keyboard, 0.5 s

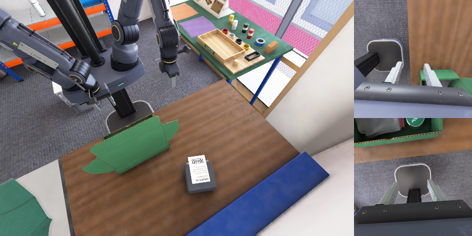R -381 631 459, 4 100 -1, -88 3 -47, 67. L -55 571 561, -3 100 -1, 39 0 -92, 50. Base. Camera 784, -4 86 52, 100 4 0

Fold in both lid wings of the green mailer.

R> a10 r46 s110 k2 q35 l5 x16 L> d7 r23 s65 k2 q3 j4 x6
